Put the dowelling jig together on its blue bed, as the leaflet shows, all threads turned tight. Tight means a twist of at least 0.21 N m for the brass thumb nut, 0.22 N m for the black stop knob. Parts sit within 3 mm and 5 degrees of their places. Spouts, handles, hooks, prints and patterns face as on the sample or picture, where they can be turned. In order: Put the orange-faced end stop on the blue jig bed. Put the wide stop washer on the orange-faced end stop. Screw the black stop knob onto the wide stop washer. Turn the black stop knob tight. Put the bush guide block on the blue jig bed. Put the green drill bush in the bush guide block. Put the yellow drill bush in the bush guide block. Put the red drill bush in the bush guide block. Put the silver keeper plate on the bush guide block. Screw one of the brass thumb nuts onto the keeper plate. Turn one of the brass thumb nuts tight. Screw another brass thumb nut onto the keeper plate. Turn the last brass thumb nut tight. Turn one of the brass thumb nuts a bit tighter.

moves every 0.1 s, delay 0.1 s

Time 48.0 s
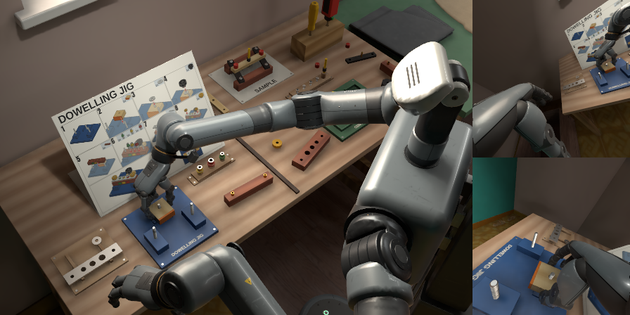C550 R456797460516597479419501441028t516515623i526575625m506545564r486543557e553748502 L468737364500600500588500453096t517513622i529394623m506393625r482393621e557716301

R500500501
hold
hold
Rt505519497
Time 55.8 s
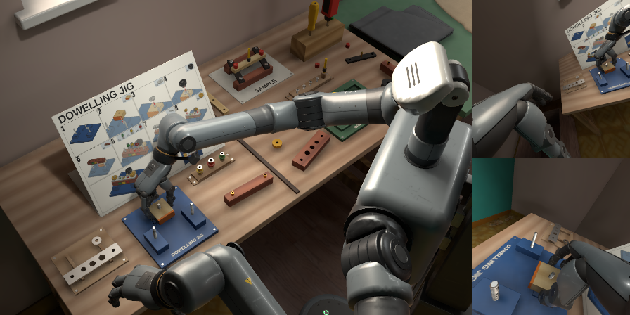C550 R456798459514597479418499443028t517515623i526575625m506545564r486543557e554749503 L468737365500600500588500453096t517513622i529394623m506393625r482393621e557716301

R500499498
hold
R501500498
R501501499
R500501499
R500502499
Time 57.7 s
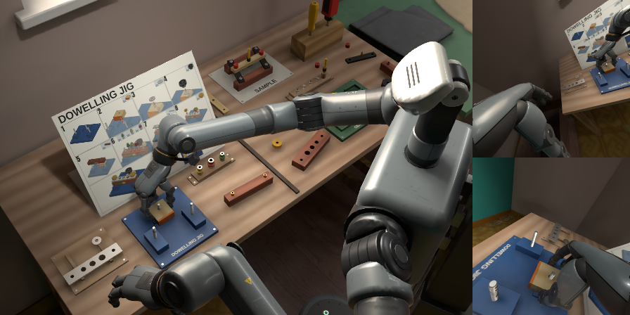C550 R455799459514597479418499442029t517514624i526575625m506545564r486543557e554749502 L468737365500600500588500453096t517513622i529394623m506393625r482393621e557716301

hold
R500503500501499499500
R500502500501499498500
R500502500501500498500
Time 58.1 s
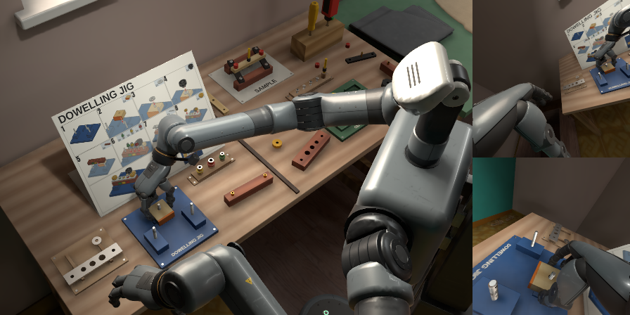C550 R455799459515597480419500441029t517514624i526574625m506545564r486543557e553749502 L468737365500600500588500453096t517513622i529394623m506393625r482393621e557716301

hold
hold
R501500500
hold
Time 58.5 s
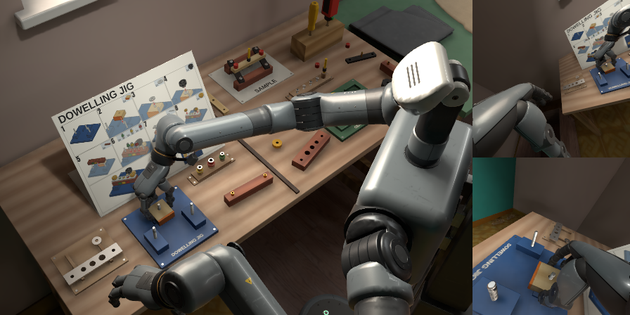C550 R455799459516597480419502442029t517514624i526574625m506545564r486543557e553748501 L468737365500600500588500453096t517513622i529394623m506393625r482393621e557716301

R499500500
R499499501
R500499501
R500500500
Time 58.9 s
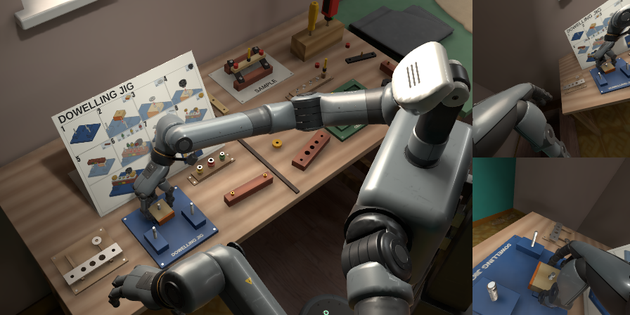C550 R455799459516597480419502441029t517514624i526574625m506545564r486543557e553748501 L468737364500600500588500453096t517513622i529394623m506393625r482393621e557716301

R500501500
R500502500
R500503500
hold
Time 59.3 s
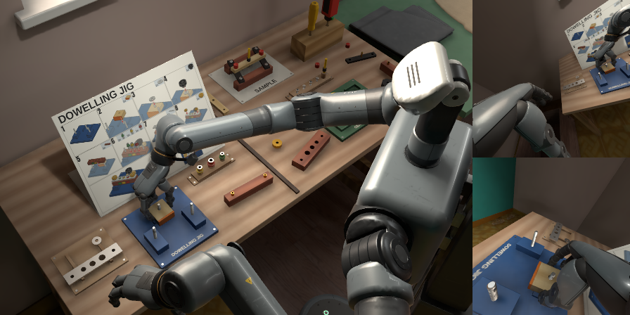C550 R455799459516597480419501441029t517514624i526574625m506545564r486543557e553748501 L468737365500600500588500453096t517513622i529394623m506393625r482393621e557716301

hold
R501502502
R501501502
R501501501
R502499501
R501500501
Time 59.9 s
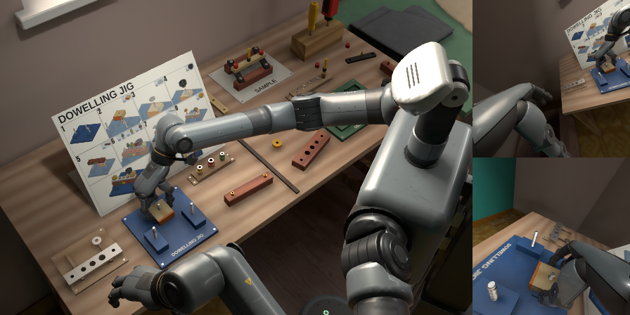C550 R455799459516597480419502441029t517514624i526574625m506545564r486543557e553748501 L468737364500600500588500453096t517513622i529394623m506393625r482393621e557716301

R501501501
R501502501
hold
R500503500
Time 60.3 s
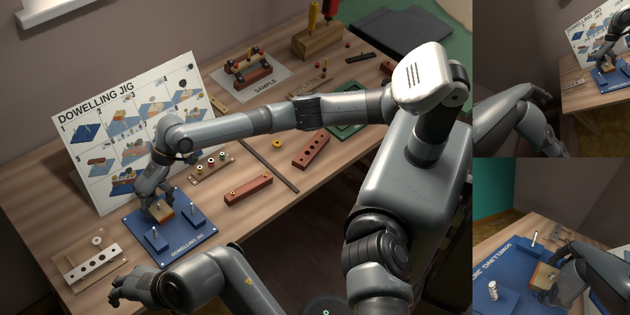C550 R455799459516597480419501441029t516514624i526575625m506545564r486543557e553748501 L468737364500600500588500453096t517513622i529394623m506393625r482393621e557716301

R501502500
R502501500
R501501499
R501500498
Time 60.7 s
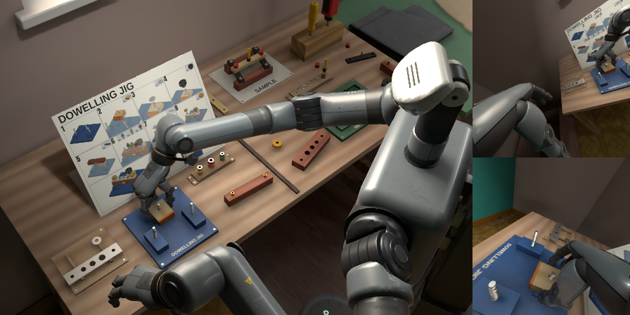C550 R455799459516597480419502442029t516514624i526575625m506545564r486543557e553748502 L467737365500600500588500453096t517513622i529394623m506393625r482393621e557716301

R501499499
hold
R500500500
R501501500
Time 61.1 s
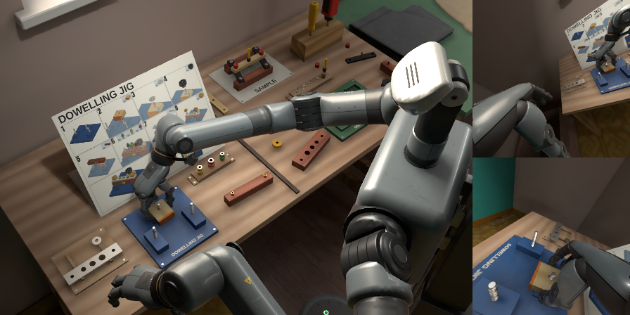C550 R455799459516597481419502442029t516514624i526575625m506545564r486543557e553748501 L467737365500600500588500453096t517513622i529394623m506393625r482393621e557716301

R501502500
hold
R500503500
hold
R500502500
hold
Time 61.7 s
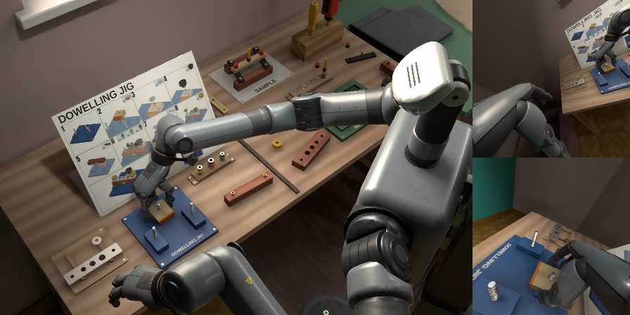C550 R455799459516597480419502442029t516514624i526575625m506545564r486543557e553748501 L468737365500600500588500453096t517513622i529394623m506393625r482393621e557716301

hold
R500501499
R498500499
hold
R498499499
R498498500
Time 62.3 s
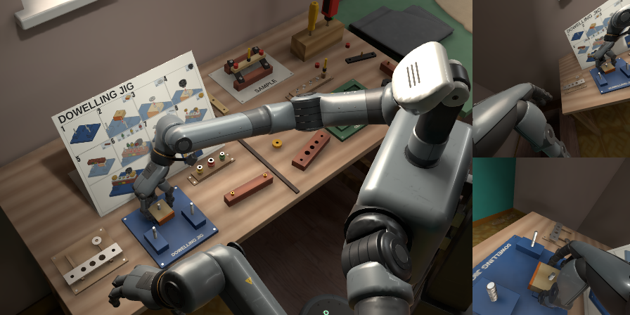C550 R455799459516597480419502441029t516513624i526574625m506545564r486543557e552748501 L468737365500600500588500453096t517513622i529394623m506393625r482393621e557716301

R499499501
R500500501
hold
R499501501
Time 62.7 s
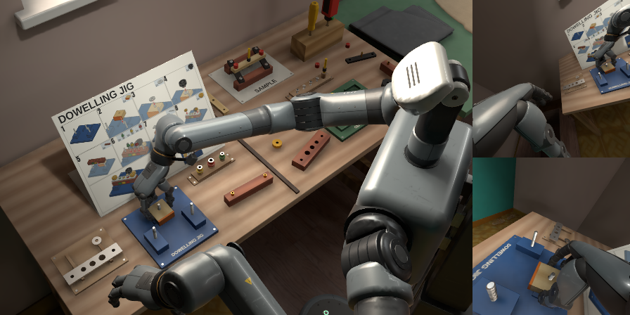C550 R455799459516597480419502441029t517513624i526574625m506545564r486543557e552748501 L468737364500600500588500453096t517513622i529394623m506393625r482393621e557716301

R500502500
R500503501
hold
hold
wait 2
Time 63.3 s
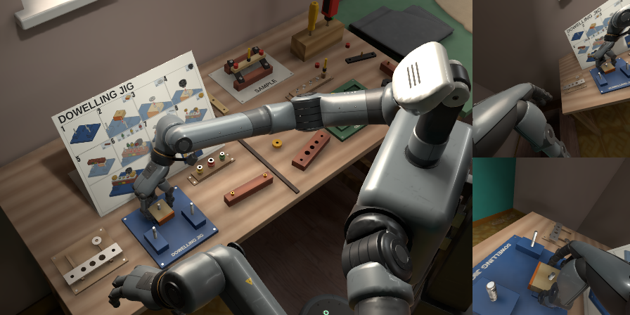C550 R455799459516597480419502441029t517513624i526574625m506545564r486543557e552748501 L468737364500600500588500453096t517513622i529394623m506393625r482393621e557716301

R500502501
R499501502
R500500502
R501501501
hold
R501502501
R501503501
R501502502
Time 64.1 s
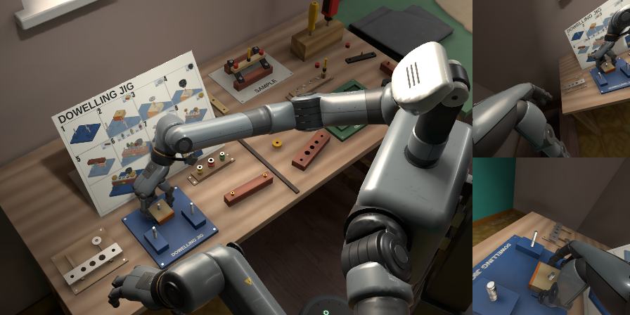C550 R455799459516597480419502442029t517514624i526574625m506545564r486543557e553748501 L468737364500600500588500453096t517513622i529394623m506393625r482393621e557716301

R501501503
R501501502
R501501501
R501502501
hold
R501503501
R501502501
R502501502
hold
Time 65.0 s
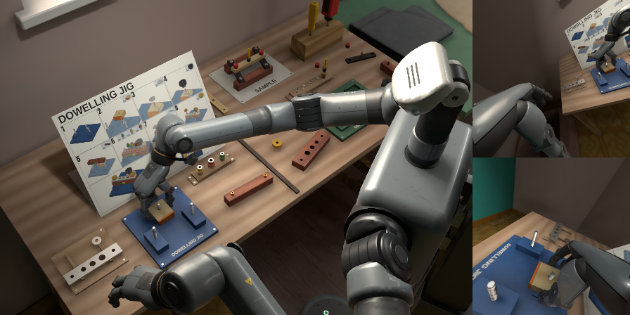C550 R455799459516597480419501442029t517514624i526574625m506545564r486543557e553748501 L468737364500600500588500453096t517513622i529394623m506393625r482393621e557716301

R501502501
hold
R501503501
hold
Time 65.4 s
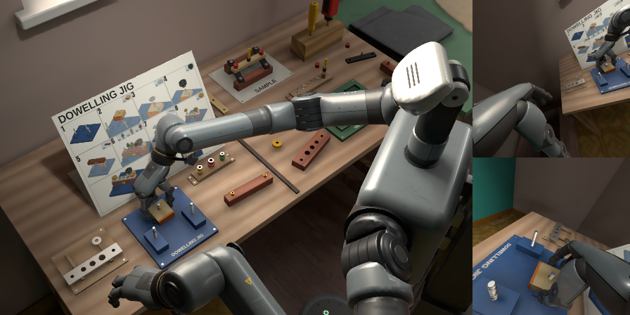C550 R455799459516597480419501442029t517514624i526575625m506545564r486543557e553748501 L468737364500600500588500453096t517513622i529394623m506393625r482393621e557716301

R502501501
hold
R502501500
R501502500
hold
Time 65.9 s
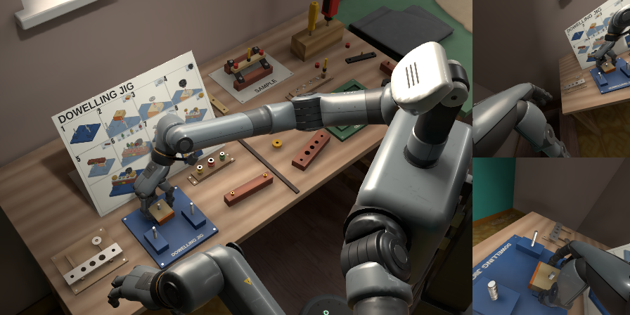C550 R455799459516597480419502442029t517515624i526575625m506545564r486543557e553749501 L467737365500600500588500453096t517513622i529394623m506393625r482393621e557716301

R501503500
R502502500
R503501499
R502501500
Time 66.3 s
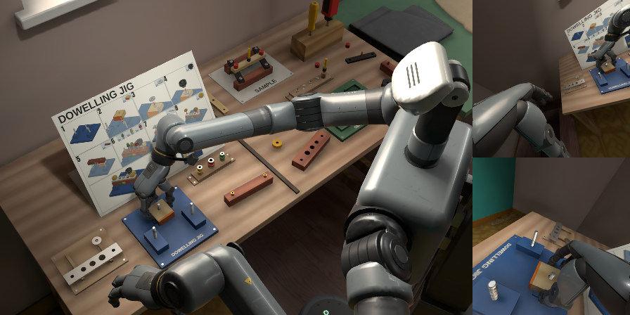C550 R455799459516597480419501442029t516515624i526575625m506545564r486543557e553748501 L467737365500600500588500453096t517513622i529394623m506393625r482393621e557716301

R501501500
R501502500
hold
R501503500
hold
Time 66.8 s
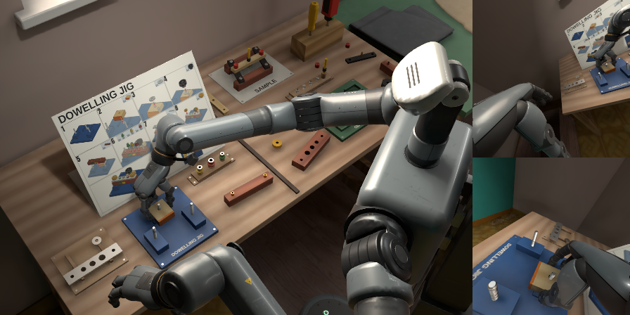C550 R455799459516597480419502442029t516514624i526575625m506545564r486543557e553748501 L468737365500600500588500453096t517513622i529394623m506393625r482393621e557716301

R501502499
R502501498
R502501499
R501501500
R501502500
hold
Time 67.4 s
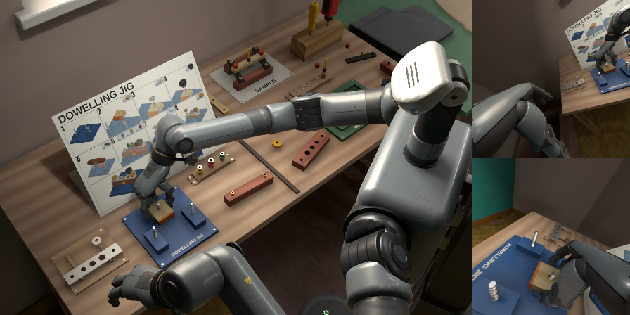C550 R455799459516597480419502442029t516515624i526575625m506545564r486543557e553749501 L467737365500600500588500453096t517513622i529394623m506393625r482393621e557716301

hold
hold
Lm500504500
Lm500524498r501516502
Lm500550481r504543493
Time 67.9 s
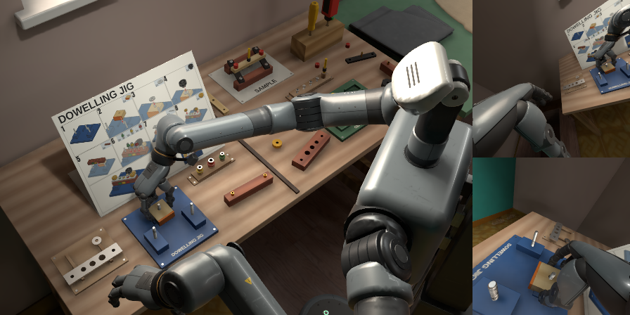C550 R455799459516597480419502442029t516514624i526575625m506545564r486543557e553748501 L468737365500600500588500453096t517513622i529394623m506394625r482393621e557716301

Li500501500m500554458r505561466
Lm500533458r503546449
Lm500512475r501521460
Lm500503492
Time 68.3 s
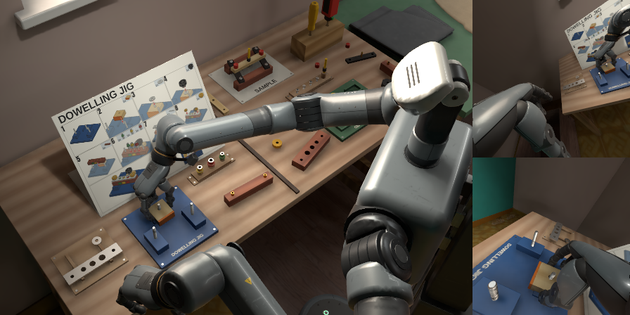C550 R455799459516597480419502442029t516514624i526575625m506545564r486543557e553748501 L468737365500600500588500453072t517513622i529395624m506453587r487456589e557716301

Lm500502495r500501493
Lr500500495
Lm500500497e496510501
Le493519502
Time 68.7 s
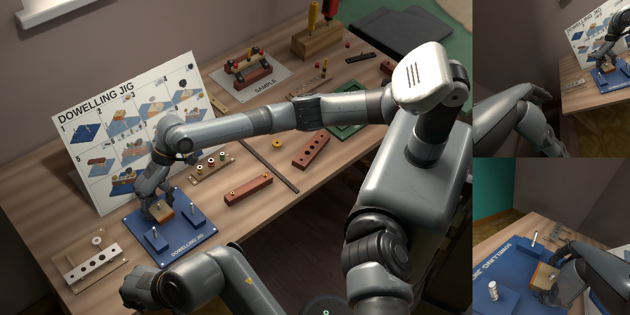C550 R455799459516597480419502442029t516514624i526575625m506545564r486543557e553748501 L468737365500600500588500453071t517513622i529395623m506456576r487460569e557716301

Le491525503
Rt504520496 Le489527505
Le487529507
Le486529509
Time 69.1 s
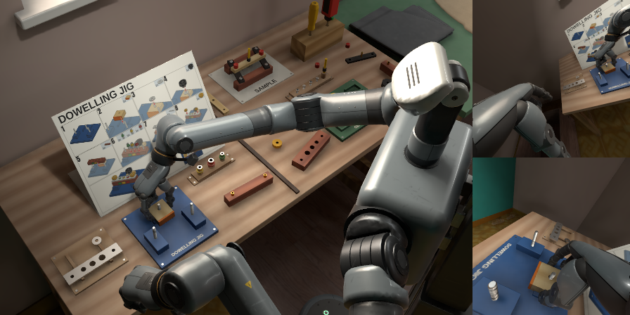C550 R455799459516597480419502442029t516515624i526575625m506545564r486543557e553749501 L468737364500600500588500453071t517513622i529395623m506456575r487460567e554726302

L500501501e486528510
Le486527512
Le486526513
hold
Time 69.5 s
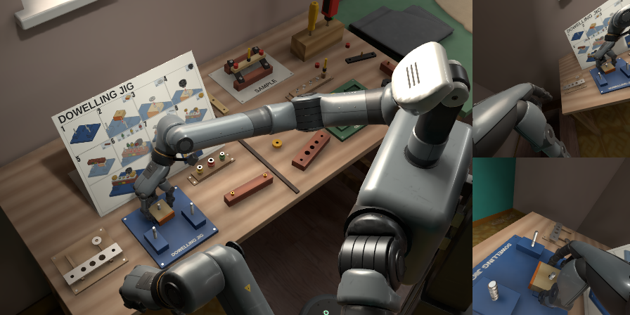C550 R455799459516597480419501442029t516514623i526575625m506545564r486543557e553749501 L468737364500600500589500453071t517513622i529395623m506456575r487460567e548739307

hold
hold
R501501500t502510499i499489498 L497503504500499500500t500495502i499511502
Rt500499500i500499500 L493507510500497500500t500489502i498516502
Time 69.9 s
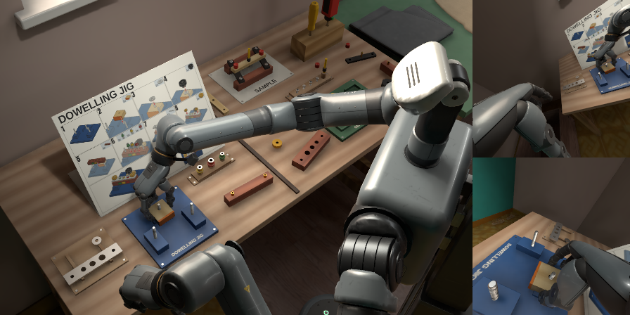C550 R455799459516597480419501442029t516514623i526575625m506545564r486543557e553749501 L468737365500600499588500453071t517513622i529395623m506456575r487460567e546742308

Ri500501500 L487512519500494500500i499515501
Rt500498500i500502500 L482518528500491500500t500489500i499511499
Rt500498500i500502500 L476523536500488500500t500490500i499510500
R500500500t500497500i500502500 L472527541500486500500t500490500i499512500
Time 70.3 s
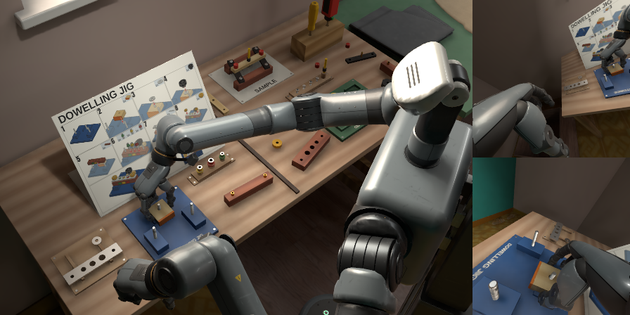C550 R456799459516597481419502441032t516513623i526577625m506545564r486543557e553748501 L462742372501600499592499461050t517501624i527413625m506456575r487460567e541738308

R500495500t501493500i501509500m500499504r500499504 L472527540501487501500t500489500i499512500
R500490500i501509499m500499507r500499505 L475524537501488501500t500490500i499511500
R501484501t500501500i500502499m500499507r500499505 L478522534501489501500t500491500i500505500
R504478503t500505500i500496500m500500506r500499505 L478521530501489501500t500492500i500503500e467495521
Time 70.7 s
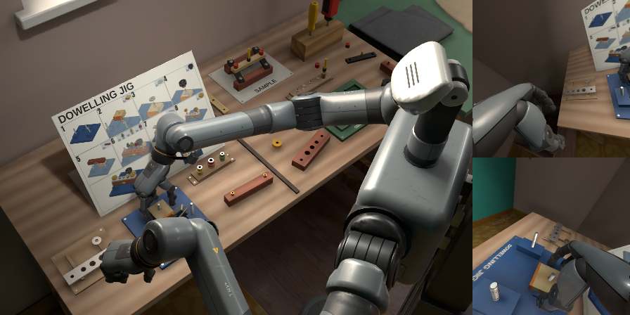C550 R456797459517597481419502441041t517507623i527584625m506544567r487542560e553748502 L451754389501600499598498480030t517488624i526428625m506456575r487460567e527724312

R506474505500501500500m500500504r500499504 L479520530501489501500t500491500e467523527
R513476510501503500500m500500503r500499504 L477522535501489501500t500494499i499510498m500500499r500499499e465538537
R526481519502505499500 L473526540500488501500t500499500i500501500m500500499e464538547
R539489529502507499500 L472530545500486501500t500497499i500502499e466534554
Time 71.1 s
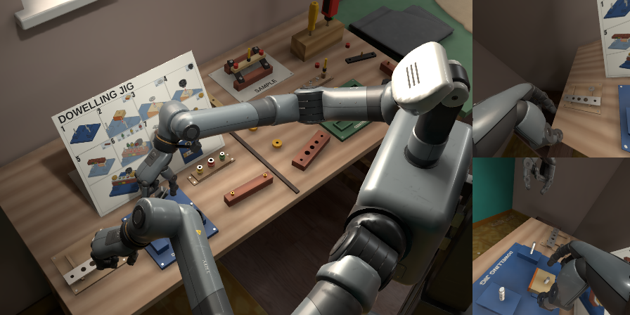C550 R459787462515597481418502443034t517511623i527581625m506543574r487541565e556747508 L441763402501600500600499497017t517478624i525433625m506456575r487460567e513729324

R547496536502509499500 L472529547500486501500t500499500i501496501m500500501
R552500538502509499500 L472529546500486501500
R553501538503509499500 L471529544500485501500
R552501537503510499500 L473528539500486501500i500499500
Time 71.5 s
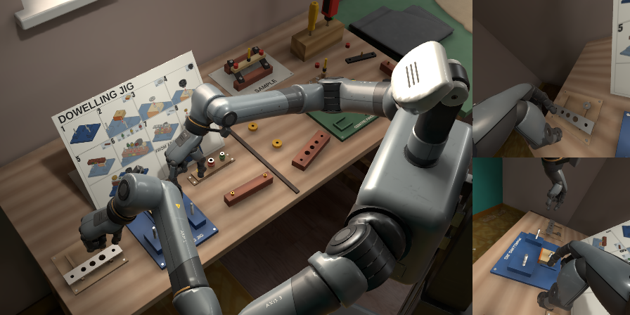C550 R478784476514598483411504454034t517512623i527580625m506543574r487540567e575753524 L428776421501600500598499517016t517476623i525432625m506456575r487459566e499742348

R552501538503510499500 L478525533501489501500
R552501538503509499500 L485521523501492501500
R553501538502509499500 L492516511
R552501538502510499500 L497511503
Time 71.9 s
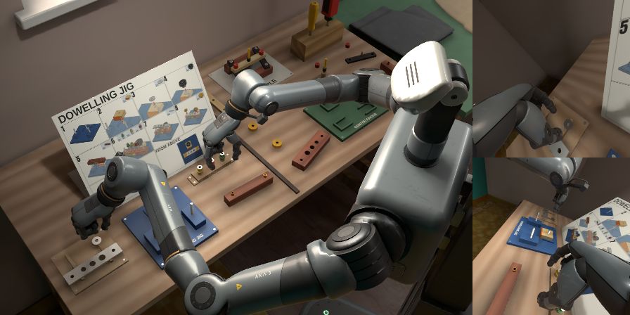C550 R500784493511598486405506468034t517512623i527580625m506543574r487540567e601755534 L418787436500600500594500534017t517477623i526431625m506456575r487459566e495745370

R552501538503510499500 L499506499
R552502538503510499500 L500502499500499500500
R552502539502510499500
R553501539502510500500e563473489 L500499500
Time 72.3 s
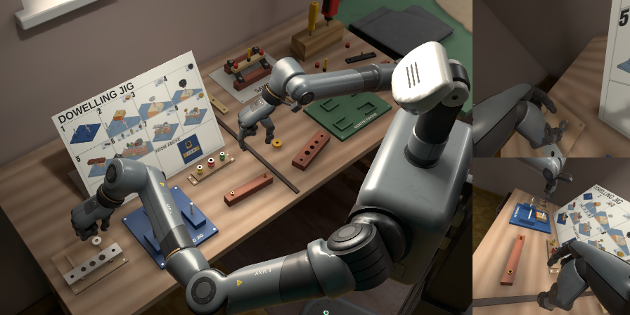C550 R523784509510599488402507483034t517512623i527580625m506543574r487540567e629747538 L417790436500600500594500535017t517477623i526431625m506456575r487459566e495746372

R553501538503510500500e560478481
R552501538503510500500e555487473
R552501539502510500500e550496466
R553502540502510499500e544502462
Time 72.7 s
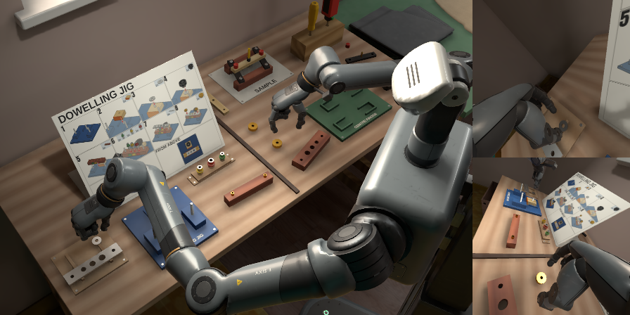C550 R545785525507599490400507498034t517512623i527580625m506543574r487540567e655739530 L418789436500600500593500536017t517477623i526431625m506456575r487459566e495746372

R553502540503510499500
R553502539503510500500
R553502539502511500500
R554502540502511500500 L500500500
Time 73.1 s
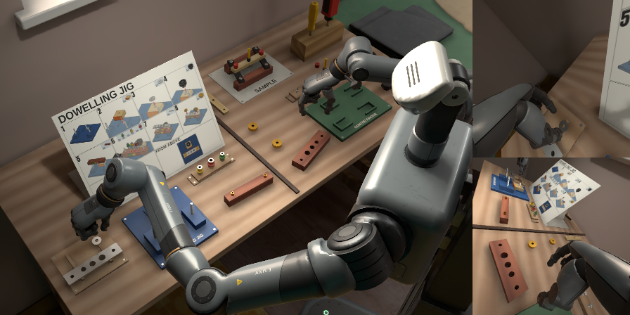C550 R568785542505600493401506513034t517512623i527580625m506543574r487540567e673740513 L417789436500600500593500536017t517477623i526431625m506456575r487459566e495746372

R554502539502510500500
R553501539502510500500e510511472
R553501539502511500500e504516476
R553502538502510500500
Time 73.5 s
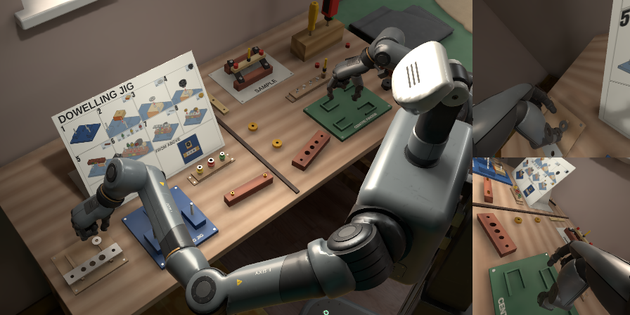C550 R590785559504600495404505528034t517512623i527580625m506543574r487540567e680743499 L417790436500600500593500536017t517477623i526431625m506456575r487459566e495746372

R552502537502510501500
R552502537502510501500
R551501536502510501500
R545502532502509500500
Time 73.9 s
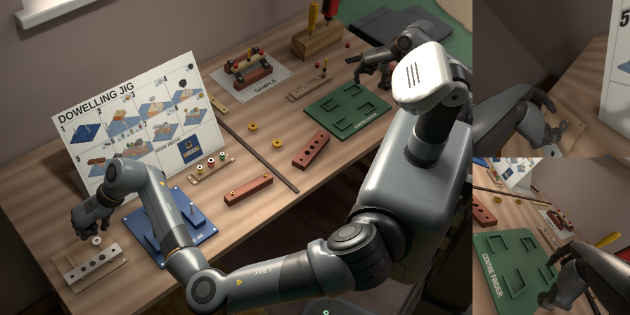C550 R613786575502600498410502542034t517512623i527580625m506543574r487540567e681746493 L417789436500600500593500536017t517477623i526431625m506456575r487459566e495746372

R536505526502507500500
R525508518501505500500
R513512509501503500500
R504510503
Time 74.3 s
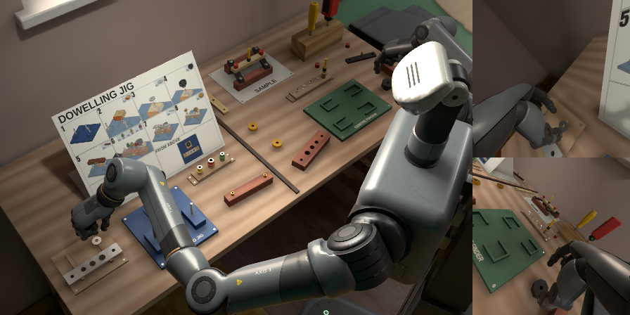C550 R629788587500600499415501552034t517512623i527580625m506543574r487540567e680747494 L418789436500600500593500536017t517477623i526431625m506456575r487459566e495746372

R501505501
hold
hold
L499505498t500497500i500503500
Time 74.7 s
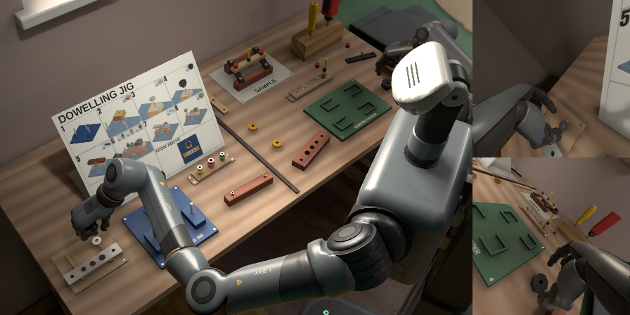C550 R631790588500600500415500553034t517512623i527580625m506543574r487540567e680747493 L417789436500600500593500536017t517477623i526431625m506456575r487459566e495746372

L498511497t500495500i500505500
L498516496i500505500e501501497
L498518497t500496500i500505500e502503498
L499516499t500497500i500504500e502504501
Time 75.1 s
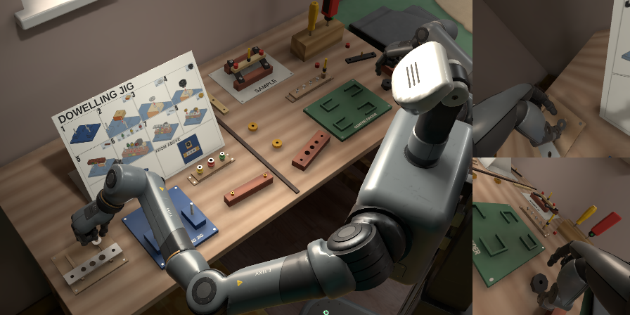C550 R631790588500600500415500553034t517512623i527580625m506543574r487540567e680747493 L417795435500600500593500536010t517472623i525436625m506456575r487459566e496747372

L500513500t500497500i500505500
L500507500t500496500i500505500
L501503500t499496500i499506500
Lt500496500i500501500
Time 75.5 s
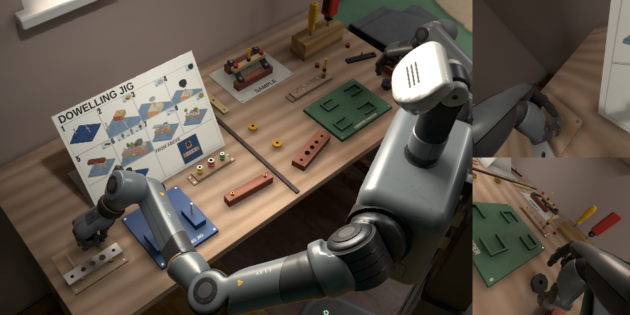C550 R631790588500600500415500553034t517512623i527580625m506543574r487540567e680747493 L417799435500600500593500536004t517469624i525441625m506456575r487459566e496748372

Lt500496500
Lt500495500
Lt500497499i499506499m500500499
L499501499t501493498i499510497m500500497r500500498
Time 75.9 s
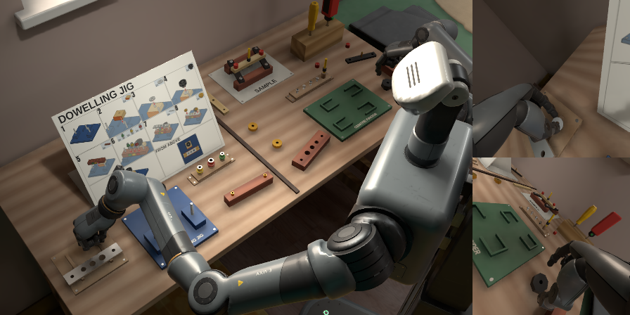C550 R631790588500600500415500553034t517512623i527580625m506543574r487540567e680747493 L417799435500600500594500535001t517466624i525442625m506456575r487459566e496749372

Lt501490496i499513495r500500497
Li499511496m500500497
Lt501488496m500500497r500500497
Lt502488497m500500497r500500497
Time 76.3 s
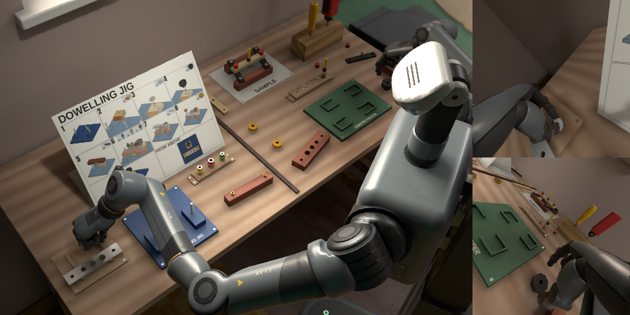C550 R631790588500600500415500553034t517512623i527580625m506543574r487540567e680747493 L417799435500600500593500536000t516467624i524445625m506456572r487459563e496748372

L500500500m500500497
Lm500500497r500500497
hold
L500499500m500500497r500499497
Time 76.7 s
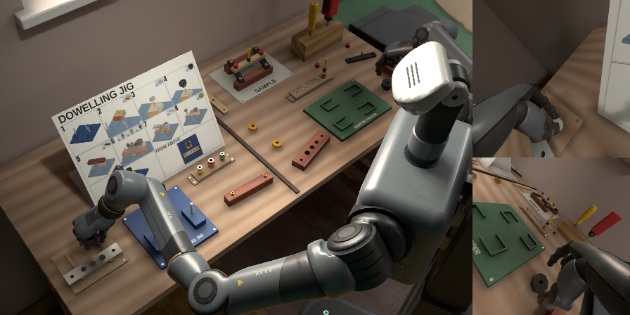C550 R631790588500600500415500553034t517512623i527580625m506543574r487540567e680747493 L417799435500600500593500536000t516467624i524446625m506456568r487459560e496748372

L500495500
L501489500500501500500t502489497i499506498m500500497
L506481503501504500500t501497499m500499499r500499500
L512474507500507500500t501496499i500504499
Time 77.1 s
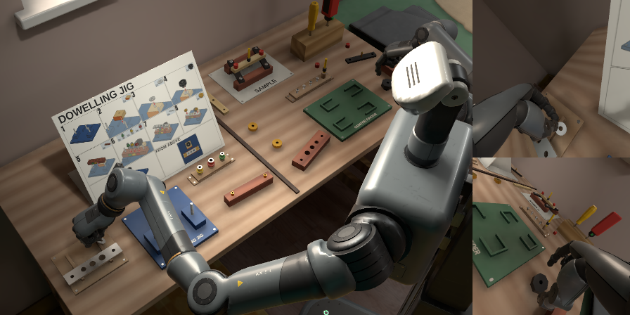C550 R631790588500600500415500553034t517512623i527580625m506543574r487540567e680747493 L417796435500600500594500534000t517461622i524450623m506456565r487458557e496748372

L516480509500508500500t500499501i500500501m500501511r500502509
L511492507500505500500
L503499502t500497501m500500508
Lt501497499i500502499m500499502
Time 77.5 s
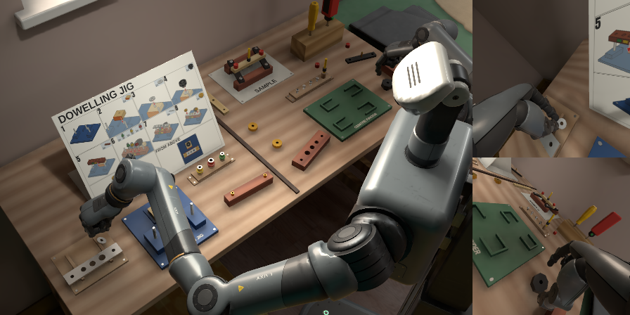C550 R631790588500600500415500553034t517512623i527580625m506543574r487540567e680747493 L422789438500600500597500526000t516461624i524449625m506457574r487460565e496747368

L500500500t501494498i499506498m500500499r500499500
L501500500499504502500t501498498i500503499
L501501501497511504500t501506500i501493501
L501502501494517505500t501514500i502481501m500500501r500500501
